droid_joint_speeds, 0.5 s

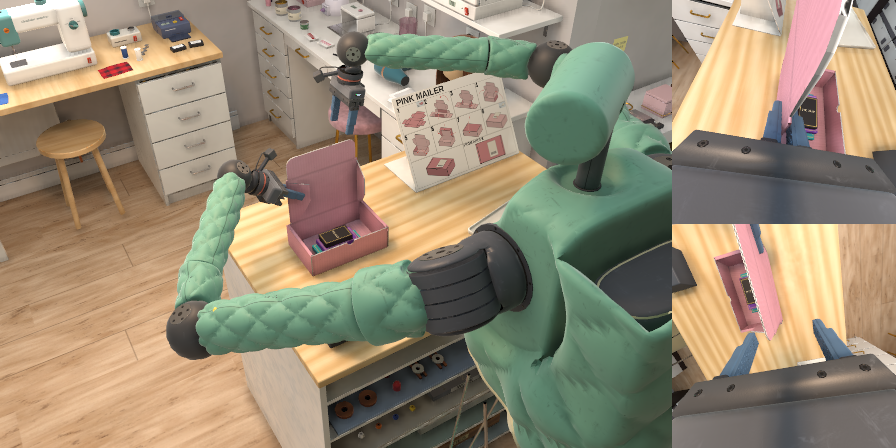R joints 92 24 -86 83 97 -84 -31, 881 20 328, 0 21 -98, 100 -1 0, 77. L joints 55 46 -57 88 114 -67 -67, 847 182 170, -2 -82 -58, -100 4 -1, 8. Torso joints 753. Base. Camera -520 751 1251, 70 -35 -63, -48 -88 -4

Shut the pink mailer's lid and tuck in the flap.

[0.12, -0.53, -0.16, -0.49, -0.07, -0.22, 0.05, 0.30, 0.00, 0.00, 0.00, 0.00, -0.01, 0.00, 0.00, 1.00, 0.002, 0.000, 0.000, 0.000]
